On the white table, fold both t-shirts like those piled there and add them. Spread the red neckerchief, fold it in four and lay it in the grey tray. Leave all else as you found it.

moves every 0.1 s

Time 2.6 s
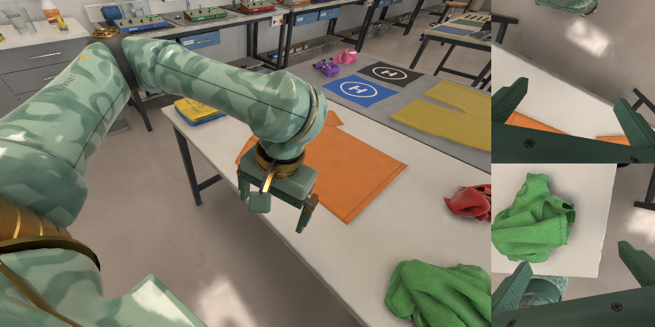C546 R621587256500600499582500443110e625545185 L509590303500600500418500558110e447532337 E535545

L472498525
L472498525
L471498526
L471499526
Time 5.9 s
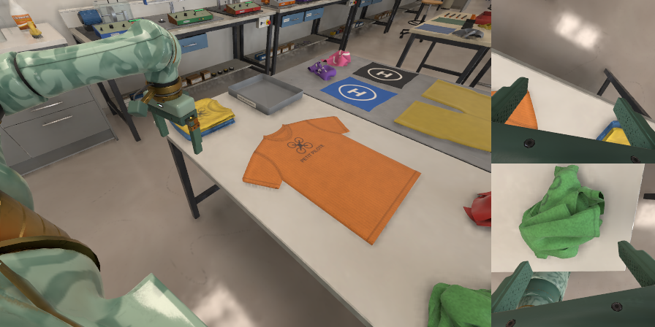C546 R621587256500600499582500443110e623545186 L458587351500600500418500557110e393539320 E535545

L500500500 B517567474
B518569472
B518570472
B518569473
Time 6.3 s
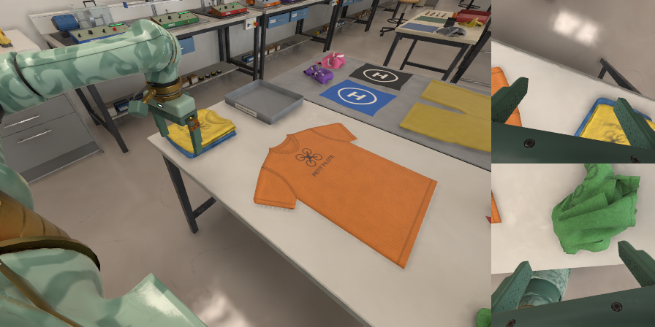C546 R621587256500600499582500443110e622545186 L458587351500600500418500557110e393539320 E535545

B517566474
B516563475
B514557477
B513551479
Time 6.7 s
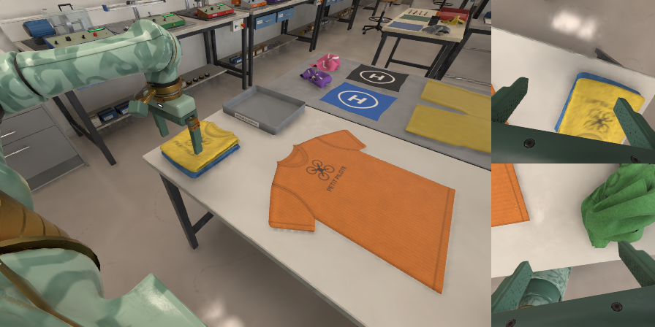C546 R621587255500600499582500443110e625545185 L458587351500600500418500557110e395539316 E535545

B511545482
B509537486
B507528489
B504518493
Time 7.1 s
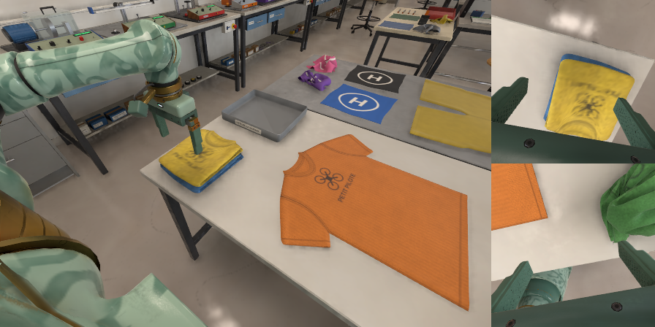C546 R621587255500600499582500443110e625545185 L458587351500600500418500557110e394539317 E535545

B502508497
hold
hold
hold
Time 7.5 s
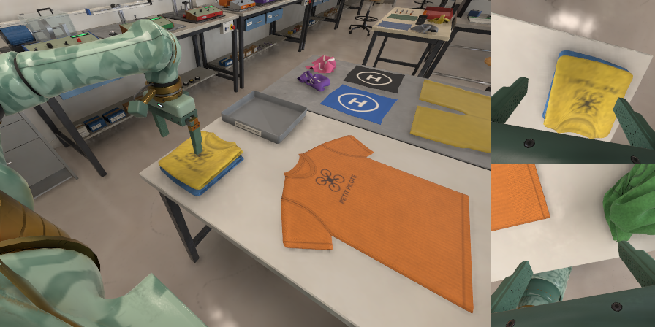C546 R621588256500600499582500443110e625545185 L458587351500600500418500557110e394539316 E535545

hold
E494501
E473504
E443507
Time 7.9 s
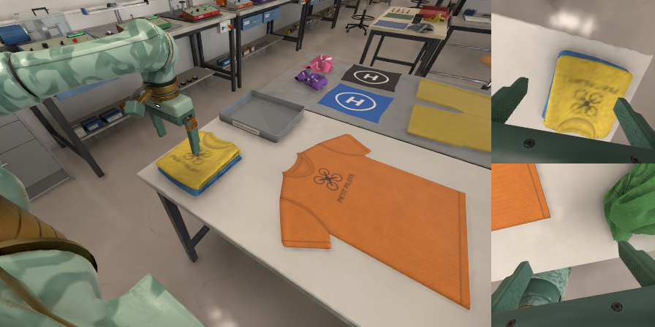C546 R620587259500600499584500445110e626544188 L454587350500600500416500555110e392538313 E533545

E418510
E411511
E427509
hold
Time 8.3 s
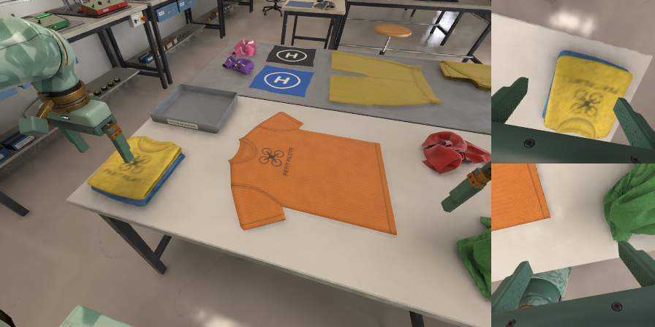C548 R605586294500600499596500472110e632544228 L420586332500600500404500528110e371538279 E516547

hold
hold
hold
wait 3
E496507
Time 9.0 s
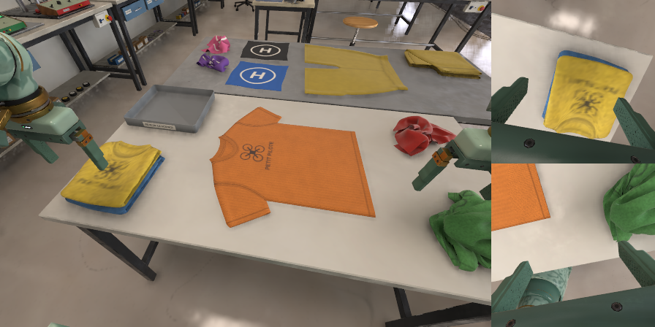C549 R597586305500600499598500483110e631543243 L409586323500600500401500517110e366537264 E510548

E485528
E472556
E462575
E464573
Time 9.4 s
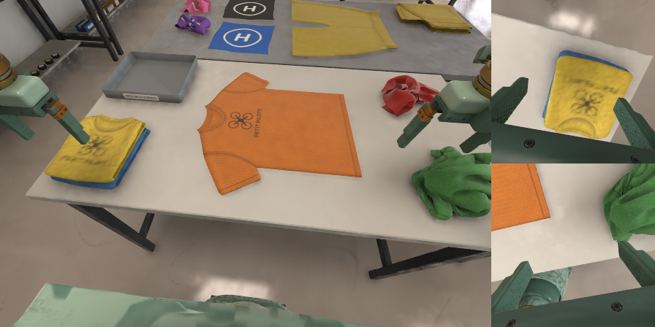C559 R590582316500600499600500492110e629539257 L401582317500600500400500508110e363533255 E505558

E475549
hold
hold
hold
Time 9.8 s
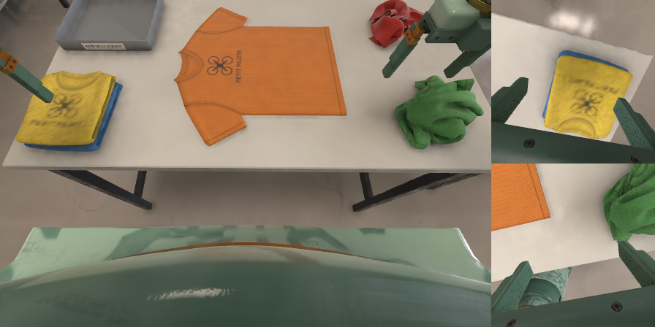C568 R582579326500600499600500500110e626536271 L394579311500600500400500500110e362530247 E500568

hold
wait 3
B503499500
B507497500
B512495500
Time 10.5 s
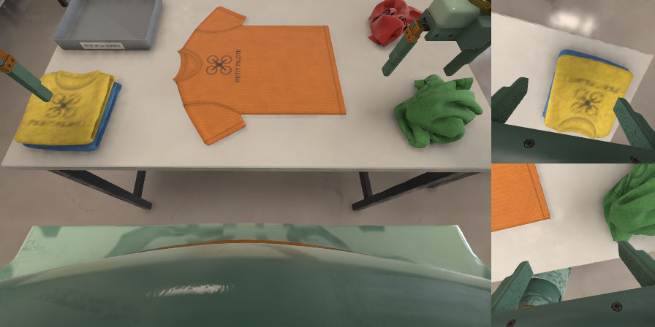C569 R582579327500600499600500500110e626536272 L394579311500600500400500500110e362530247 E500568

B517493499
B521491499
B524490500
B525489500
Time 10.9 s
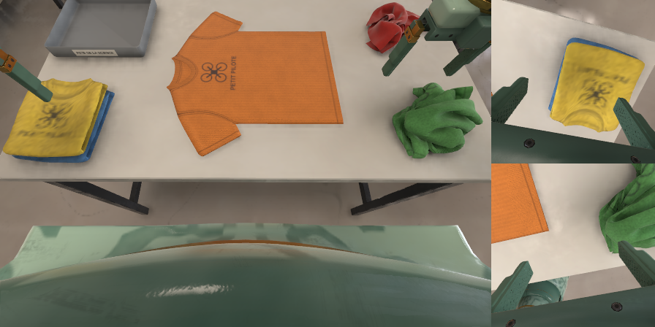C569 R582579327500600499600500500110e626536271 L393579311500600500400500500110e362530246 E500568

B526489499
B527489499
B526489500
B524490500
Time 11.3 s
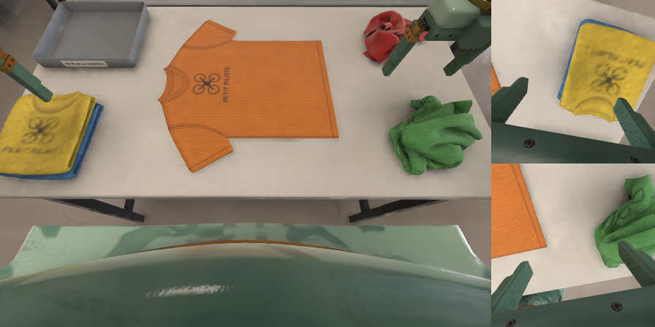C569 R582579327500600499600500500110e626536271 L393579311500600500400500500110e362530246 E500568

B521491500
B517493499
B512495500
B508497500
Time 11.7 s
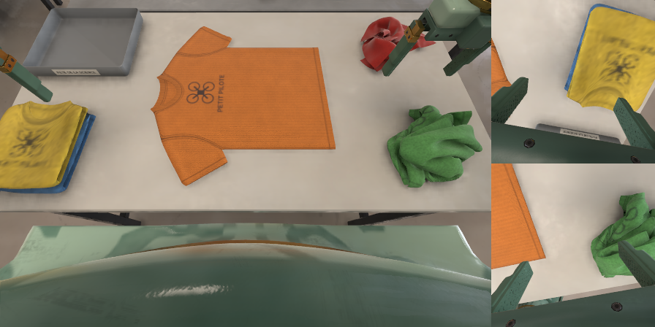C569 R582579327500600499600500500110e626536271 L393579311500600500400500500110e361530246 E500568

hold
hold
hold
E500497
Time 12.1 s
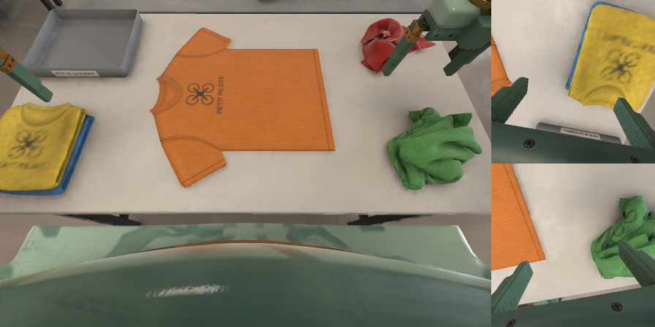C569 R582579327500600499600500500110e626536271 L393579311500600500400500500110e362530246 E500568

E500481
E500460
E500449
E500458
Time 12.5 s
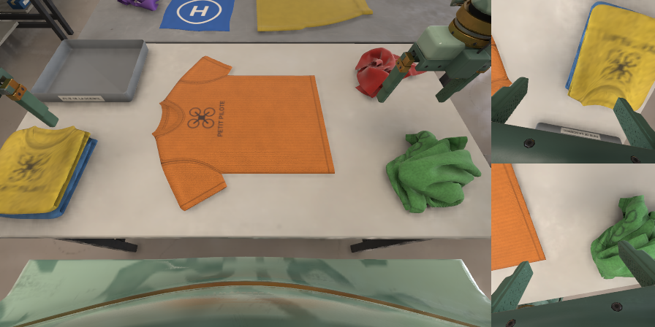C562 R582581324500600499600500500110e626538269 L393581309500600500400500500110e362532244 E500561

hold
hold
hold
hold
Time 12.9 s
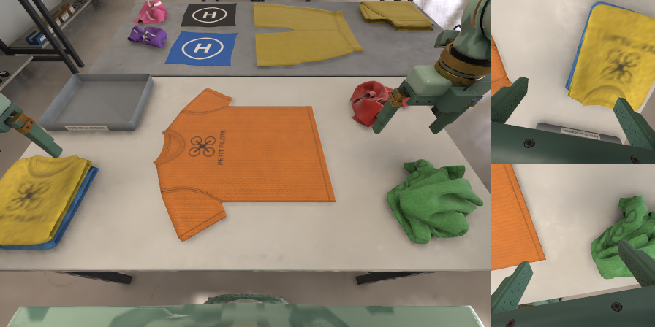C557 R582583323500600499600500500110e626540268 L393583307500600500400500500110e362534243 E500556

hold
hold
R495500506500496500497 L507500509500504500497
R490500512500492500494 L513500519500508500494
R488500517500489500500 L516500525500511500500
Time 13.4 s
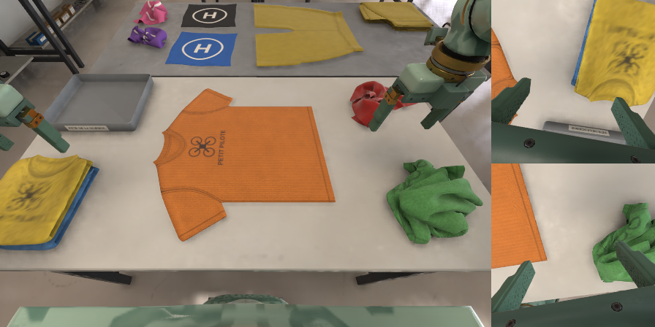C557 R579583326500600499600500508104e624541271 L397583312500600500400500507104e363534247 E500556

R488500517500489500496 L517500525500511500496
R487500516501489500500 L518501524500512500500
R487501517501488500496 L518501525501512500496
R487502518500487500500 L518502526501513500500
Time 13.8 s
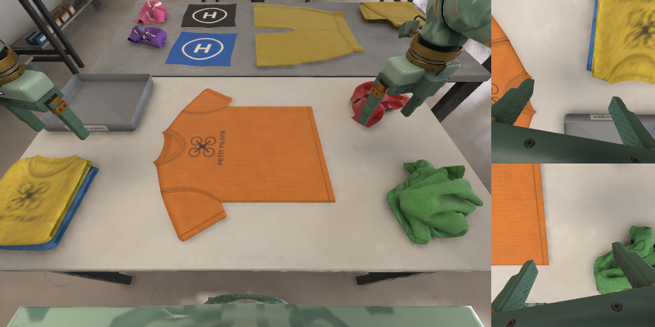C557 R575584333500600499597500523096e619542278 L403583322500600500402500522096e367534260 E500556

R487503518500487500496 L518503526500513500496
R486503518501486500500 L519503526500514500500
R487503518501486500495 L519503526501514500495
R487504518501486500500 L519504526501514500500
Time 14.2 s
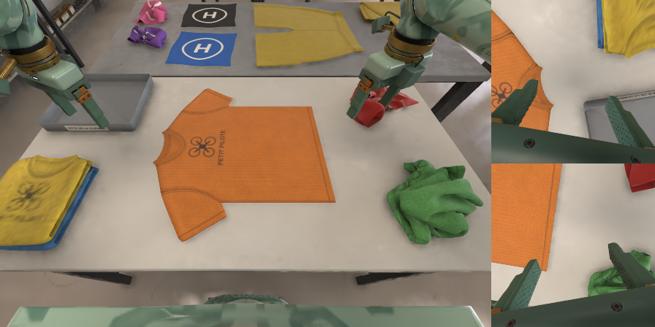C557 R568585342500600499590500544087e612544285 L412585334500600499410500543087e374535271 E500556

R487505518500485500496 L519505526501514500496
R488506518501485500500 L518506525501515500500
R488506517501485500495 L518506524501515500495
R489506516501485500500 L518507523501515500500
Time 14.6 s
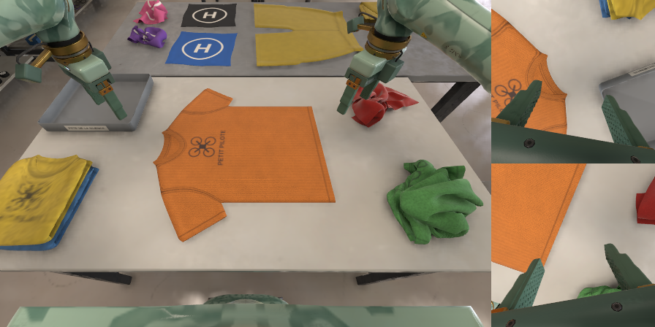C557 R564588348500600499580500561078e604547290 L419587344500600499420500560078e382537282 E500556

R489506517501484500495 L518507523501516500495
R490508516501484500500 L517508522501516500500
R490508515501485500496e480511509 L516508520501516500496
R492508515501485500500 L515509518501515500500
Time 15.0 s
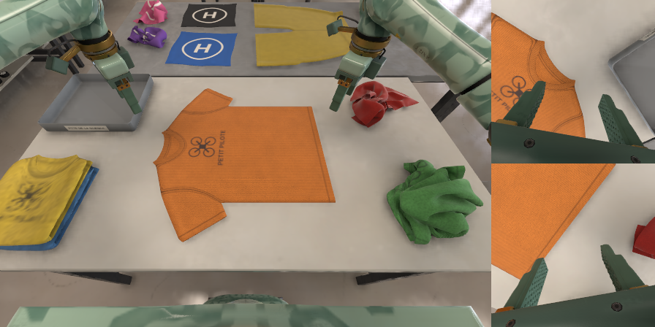C557 R559592356500600499562501579069e596551295 L427591354500600499438500578069e392541290 E500556

R492508514501485500495 L515509518501515500495
R493510513500485499500 L514510517500515500500
R494509513501485499496 L514510515500515500496
R495509512501485500500 L513510513501515500500
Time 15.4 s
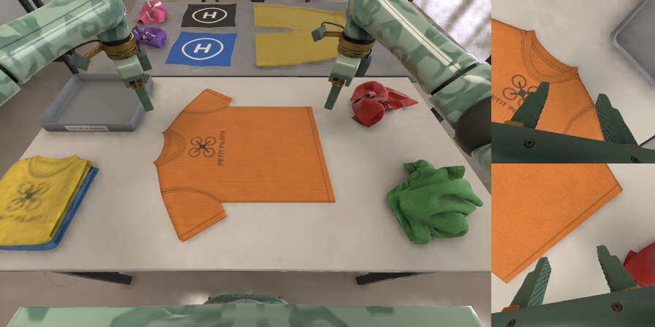C557 R556596362500600499542500591060e587554298 L433596361500600499457501590060e402544295 E500556

R495509511501486500497 L512510512501514500497
R496511510501487500500 L511512511501513500500
R496514510501487500500 L511514511501513500500
R497517509501487500500 L510516509501513500500
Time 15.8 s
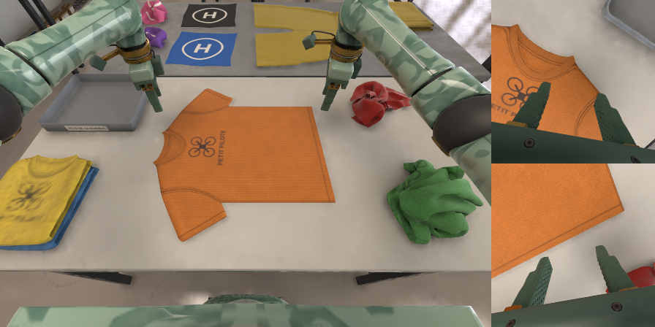C557 R554601366500600500524500597057e581556300 L438601366500600499475501597057e410547299 E500556

R497518508501488500495 L509518507501513500495
R498520507500488500500 L508520507501512500500
R498520506500489500500 L507521506501511500500
R498520506501490500500 L507520505500510500500
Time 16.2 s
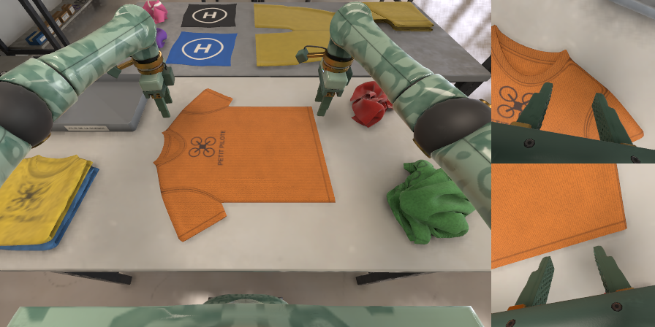C557 R554610369500600499507501600052e575558300 L441610369500600499492501600052e417551300 E500556

R498517505501491500500 L506517504500509500500
R499510503501494500500 L504510502501506500500
R500503501501497499497 L501504500501502500497
R500499499501500499497 L500499500501500500497
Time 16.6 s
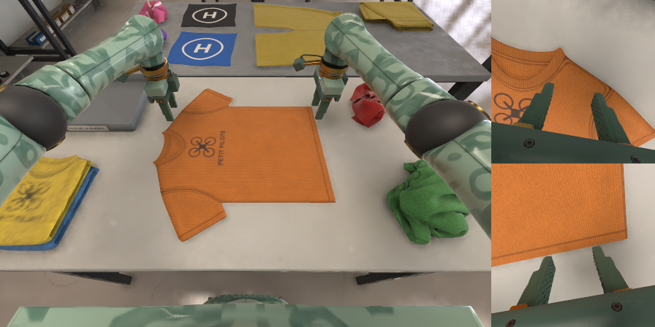C557 R553614370500600500499500600049e573559301 L442614370500600500499500600049e421553301 E500556

R500499499500500500500 L500499500
hold
hold
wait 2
L500499499
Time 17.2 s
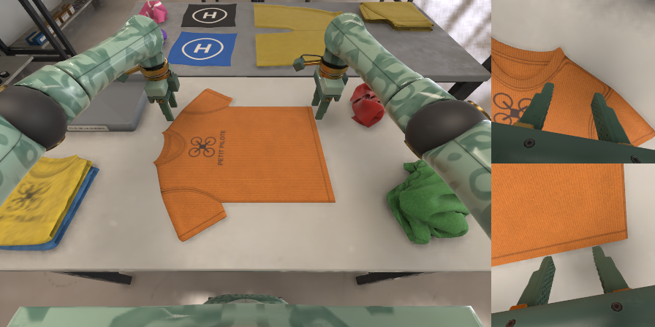C557 R553614370500600500499500600049e573559301 L442614370500600500499500600049e420553301 E500556

R500499499
R500498499
hold
hold
hold
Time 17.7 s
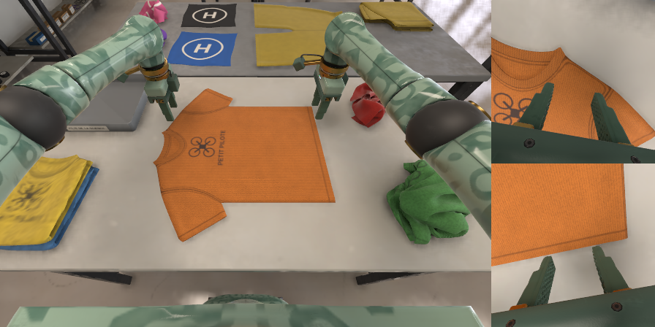C557 R553614370500600500499500600049e573559301 L442614370500600500499500600049e420553301 E500556

R500504500 L500504500
R500509500 L500508501
R500513501 L500512502
R500513501 L500513502
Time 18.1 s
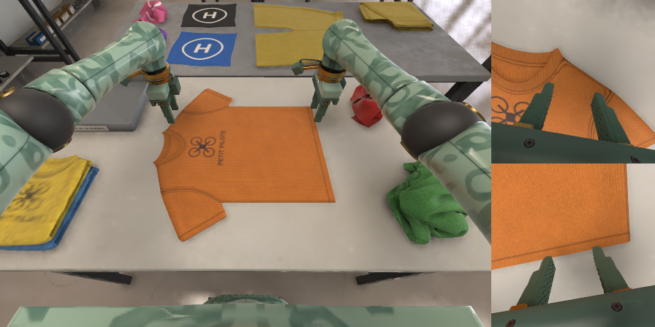C557 R553617371500600500499500600049e571559301 L442617371500600500499500600049e422554301 E500556

R500514501 L500514502
R500514501 L500513502
R500513501501501500500 L500512502
R501511500 L500510501500500501500
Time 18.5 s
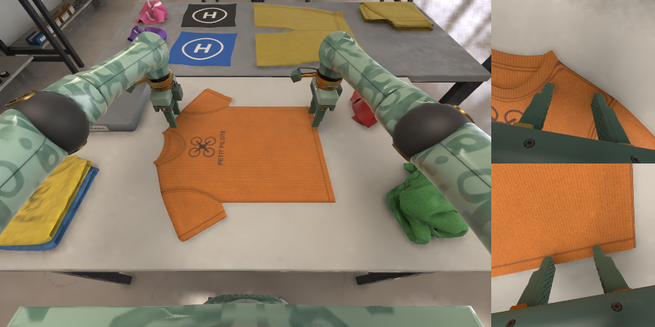C557 R553624371500600500500500600049e569560301 L442624372500600500499500600049e427556302 E500556

L500505500
R500501500 L500501500
hold
hold
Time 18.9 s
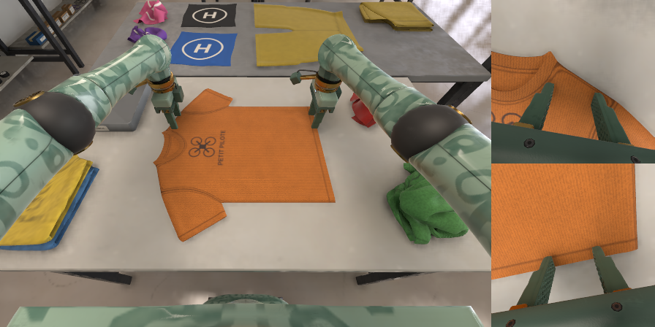C557 R554625371500600500500500600049e568561301 L442625372500600500499500600049e429556302 E500556

R500500499
R500501499 L500501499
R500502499 L500502499
R500503500 L500503499
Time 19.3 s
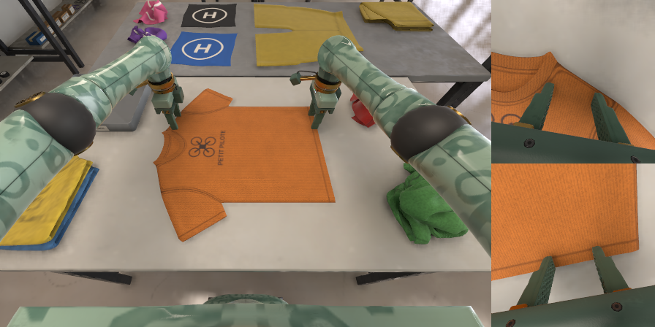C557 R553625371500600500500500600049e568561301 L442625372499600500499500600049e429557302 E500556

R500504500 L500503500
R500503500 L500503500
R500503499 L501503499
R500503499 L500503499
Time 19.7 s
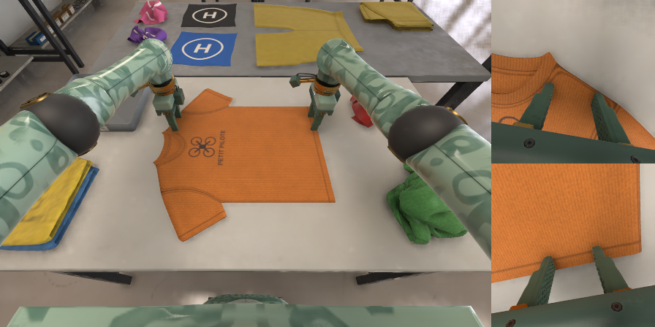C557 R554627371500600500500500600049e567561301 L442627372499600500500500600049e431557302 E500556

R500503499 L500503499
hold
R500500500
hold
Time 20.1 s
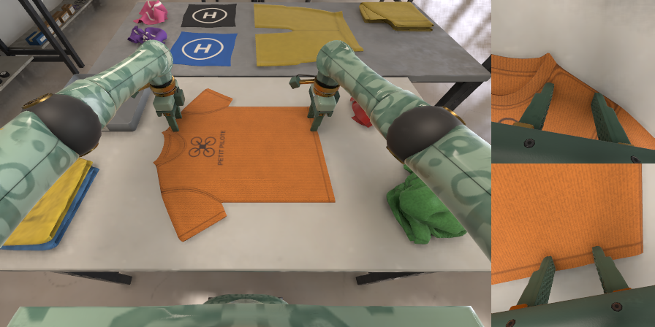C557 R554628371500600500500500600049e566561301 L442627372499600500499500600049e431557302 E500556

hold
hold
R500500499
R500501499 L500501500
R500503500 L500502500
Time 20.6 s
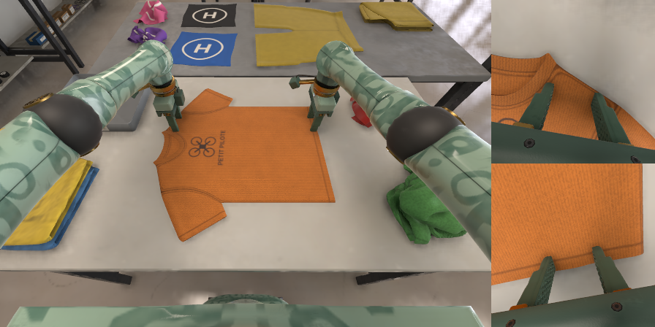C557 R553628371500600500500500600049e566562301 L442628372499600500499500600049e432557302 E500556

R500504500
R500504500 L500503500
hold
hold
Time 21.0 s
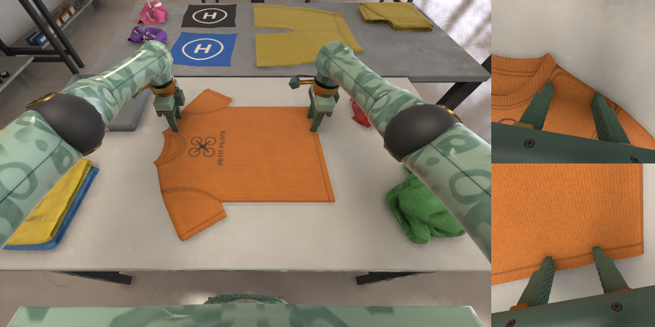C557 R554628372500600500500500600049e565561301 L442628372500600500500500600049e433557302 E500556

hold
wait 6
R500503500500500500496 L500503500500500500496
R500504500
hold
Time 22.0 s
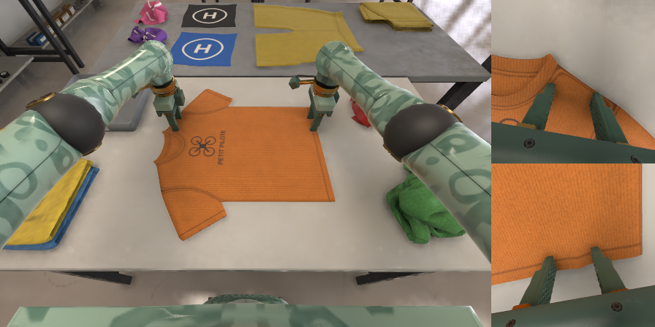C557 R554628372500600500500500600045e565561302 L442628372500600500500500600045e433557302 E500556

hold
R500504500500500500494 L500504500500500500494
hold
R500503500500500500495 L500503500500500500495
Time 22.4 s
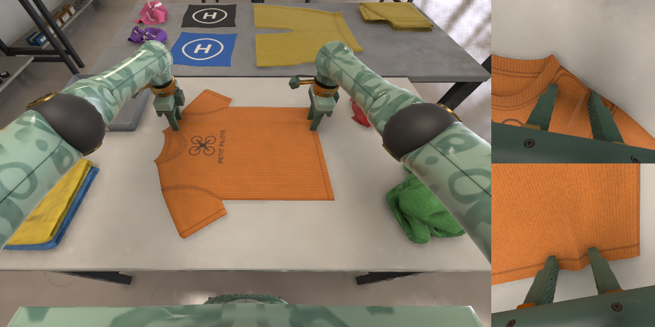C557 R553628372500600500500500600039e564561302 L442628372500600500500500600040e433557303 E500556

hold
R500504500500500500495 L500503500500500500495
hold
R500504500500500500495 L500504499500500500494
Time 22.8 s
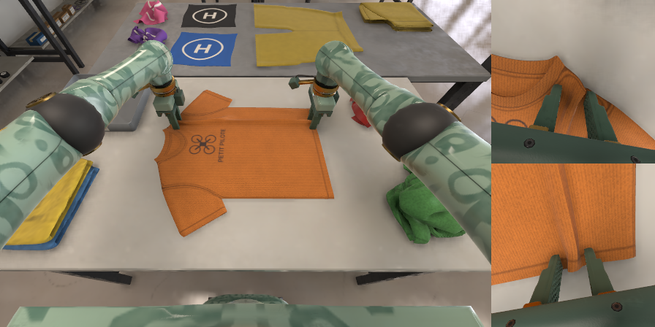C557 R553628372500600500500500600030e564560302 L442628372500600500500500600030e433557302 E500556

hold
R500504499500500501494 L500503500500500500496
hold
R500504500500500500495 L500504500500500500494
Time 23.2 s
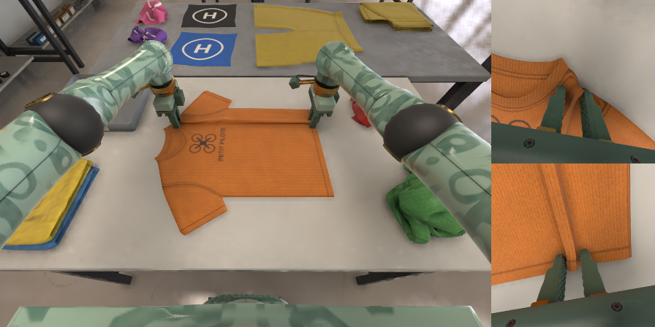C557 R553628372500600500500500600019e565561302 L442628372500600500500500600020e432557302 E500556

hold
R500504500500500500495 L499503500500500500495
hold
R500504499500500500497 L500504500500500500497
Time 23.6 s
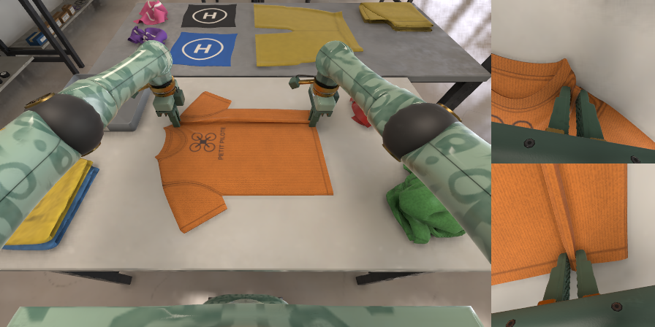C557 R553628372500600500500500600010e565561302 L442628372500600500500500600010e432557302 E500556

hold
hold
hold
L500503500
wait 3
L500504500
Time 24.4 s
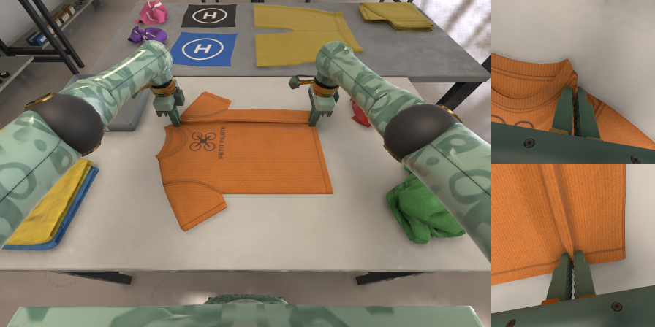C557 R553628372500600500500500600005e565561301 L442628372500600500500500600005e432557302 E500556

hold
hold
L500503500
hold
hold
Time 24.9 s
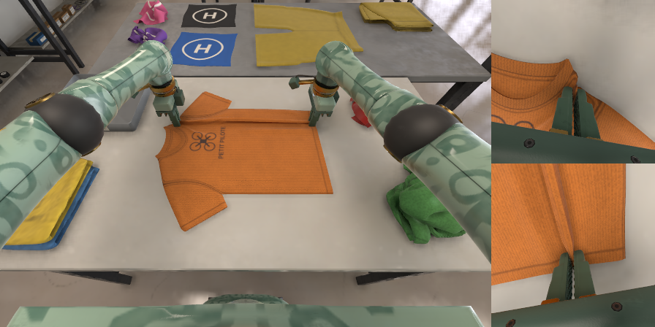C557 R553628372500600500500500600005e565561301 L442628372500600500500500600005e432557302 E500556

L500504500
hold
hold
L500503500
hold
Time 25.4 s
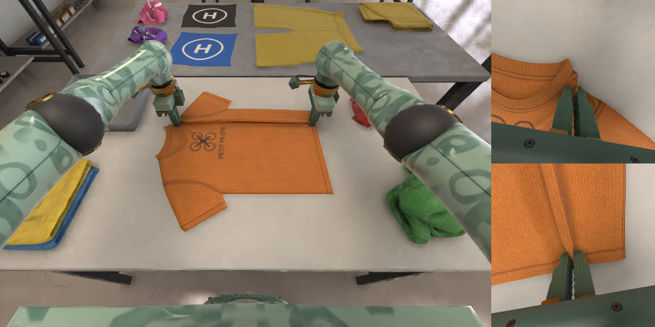C557 R553628372500600501500499600005e565561302 L442628372500600500500500600005e432557302 E500556

hold
L500504500
hold
hold
L500503500
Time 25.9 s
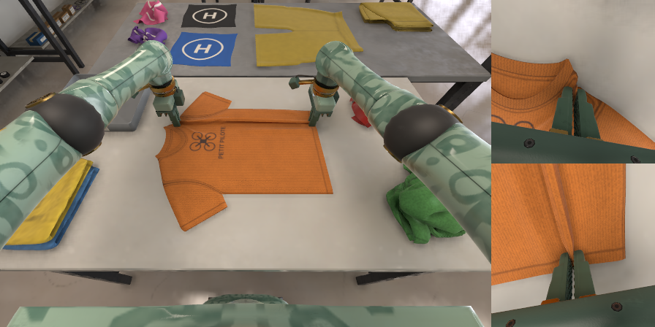C557 R553628372500600501500499600005e565561302 L442628372500600500500500600005e432557302 E500556

hold
hold
L500504500
hold
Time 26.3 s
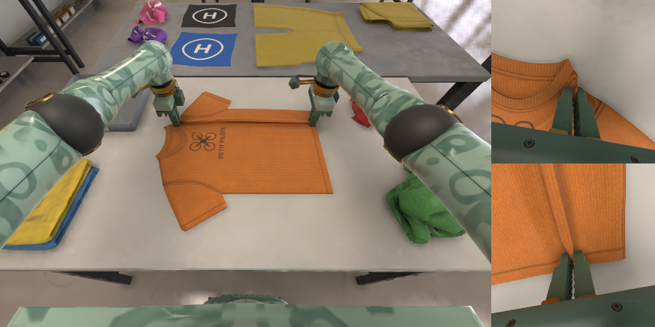C557 R553628372500600501500499600005e565561302 L442628372500600500500500600005e432557302 E500556

hold
L500503500
hold
hold
L500504500
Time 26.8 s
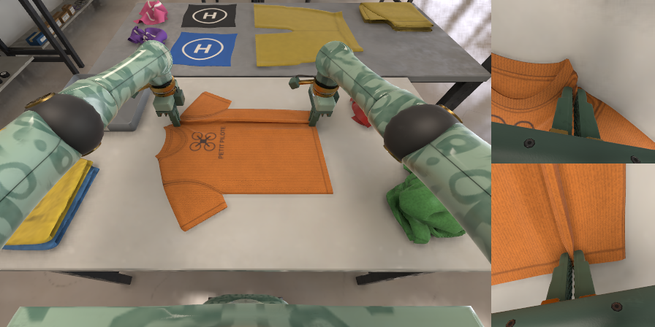C557 R553628372500600500500500600005e565561301 L442628372500600500500500600005e432557302 E500556

hold
hold
L500503500
hold
hold
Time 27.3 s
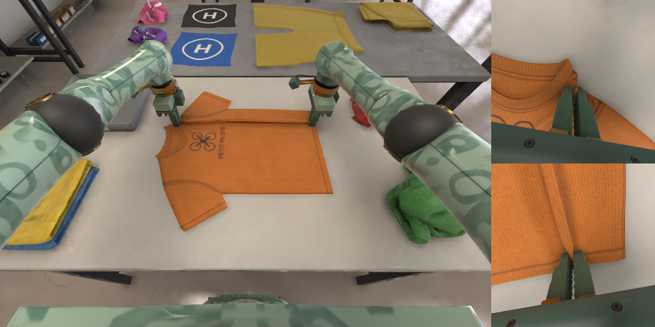C557 R553628372500600500500500600005e565561301 L442628372500600500500500600005e432557302 E500556

hold
L500504500
hold
hold
L500503500
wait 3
L500504500
hold
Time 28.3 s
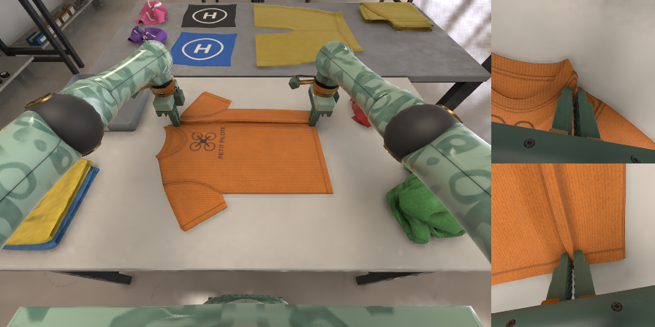C557 R553628372500600500500500600005e565561301 L442628372500600500500500600005e432557302 E500556

hold
L500503500
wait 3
L500504500
hold
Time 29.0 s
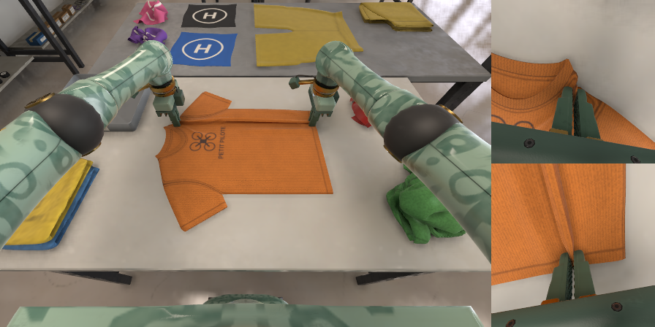C557 R553628372500600500500500600005e565561301 L442628372500600500500500600005e432557302 E500556

hold
L500503500
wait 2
R501498499501500500500 L499496499502500501500
R501490498503500500500 L499489499504500501500
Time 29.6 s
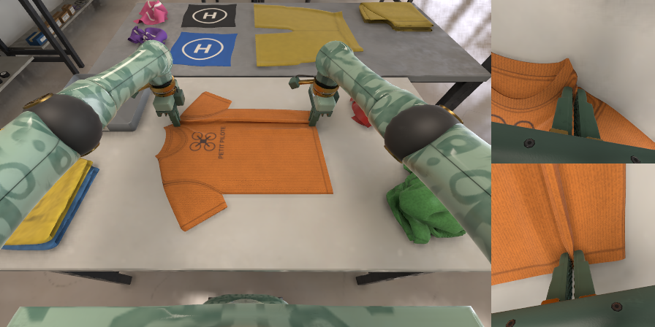C557 R553628372500600501500499600005e567562301 L442627372500600500500500600005e429558302 E500556

R501483497505500500500 L499483498505500500500
R501480496505500501500 L500479497505500500500
R501480496505500501500 L499479497506500500500
R501480498505500500500 L499479498506500500500
